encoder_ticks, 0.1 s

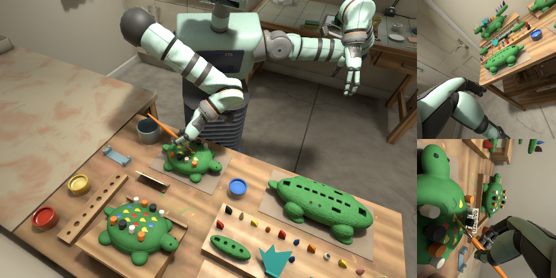R joints 142 38 -117 101 139 -133 130, 530 -164 114, -29 -71 -65, 93 -37 0, 8, tips 13 27 105, 20 47 105, 5 48 105. L joints 29 87 40 128 140 -133 91, 411 359 206, 0 0 -100, -100 0 0, 81, tips 13 10 103, 18 -89 104, 3 -90 105. Torso joints 113. Base. Camera 1004 -112 632, -67 6 -74, 7 100 2
3658,2476,721,3192,3624,534,3532,8,13,27,105,20,47,105,5,48,105,2375,3041,2505,3506,3643,539,3085,81,13,10,103,18,-89,104,3,-90,105,113,0,0,2048

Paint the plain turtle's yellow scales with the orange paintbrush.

3661,2477,728,3189,3635,521,3536,0,14,31,105,20,45,105,5,47,105,2375,3041,2506,3506,3643,539,3085,81,13,10,103,18,-89,104,3,-90,105,113,0,0,2048
